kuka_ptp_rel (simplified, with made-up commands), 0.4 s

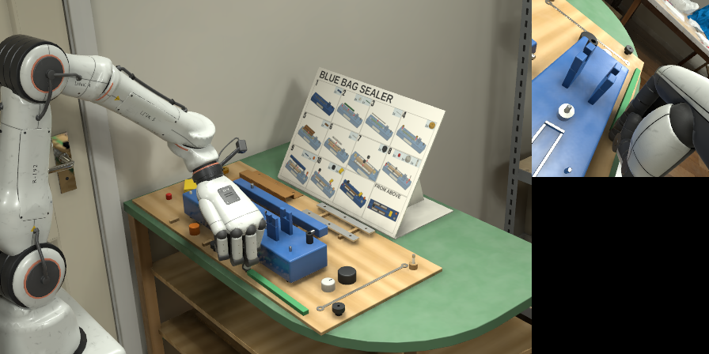R joints -11 8 123 -62 75 103, 496 -52 29, 0 0 -100, 0 -100 0, 0, tips 30 63 114, 25 65 176, 9 62 106, -14 57 94, -32 55 85. Torso joints 457. Base. Camera -321 -1293 960, 52 73 -44, 80 -60 -5

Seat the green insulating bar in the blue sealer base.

PTP_REL {A1 0.30, A2 -2.47, A3 -0.99, A4 -0.14, A5 3.07, A6 -3.76}
